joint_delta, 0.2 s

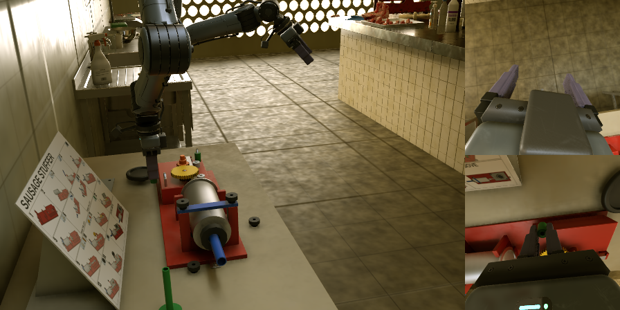R joints 21 43 -124 111 8 -64 89, -8 -174 103, 0 0 -100, -31 95 0, 19. L joints -15 7 0 125 -2 -70 3, 466 275 347, 64 6 -77, -3 -99 -10, 94. Torso joints 727. Base. Camera 317 -1406 643, -7 93 -37, 100 6 -4

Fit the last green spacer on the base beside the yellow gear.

R489554554569477475554489 L501500500501500498500500 B500500500
